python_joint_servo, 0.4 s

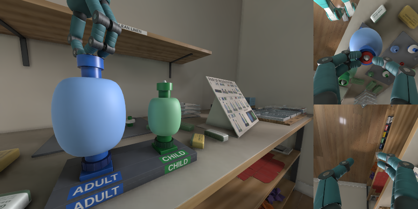R joints 113 101 -79 121 104 -85 -11, 431 -336 127, 0 0 -100, 55 84 0, 56, tips 0 -37 146, 12 36 147, -12 36 147. L joints 145 88 -81 130 -56 95 150, 351 201 250, 0 0 -100, 26 96 0, 22, tips 0 22 130, 12 -17 131, -12 -17 131. Torso joints 359. Base. Camera 181 24 183, 96 26 -11, 26 -97 0
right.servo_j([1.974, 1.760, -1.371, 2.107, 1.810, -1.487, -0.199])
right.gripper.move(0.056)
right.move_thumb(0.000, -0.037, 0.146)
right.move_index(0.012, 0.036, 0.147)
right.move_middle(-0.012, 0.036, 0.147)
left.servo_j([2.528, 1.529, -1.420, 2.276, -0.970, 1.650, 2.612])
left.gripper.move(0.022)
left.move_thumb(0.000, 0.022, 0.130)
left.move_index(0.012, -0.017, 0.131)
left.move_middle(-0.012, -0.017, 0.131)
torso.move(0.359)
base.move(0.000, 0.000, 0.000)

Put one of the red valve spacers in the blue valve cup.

left.gripper.move(0.034)
left.move_thumb(0.000, 0.029, 0.130)
left.move_index(0.012, -0.026, 0.131)
left.move_middle(-0.012, -0.026, 0.131)
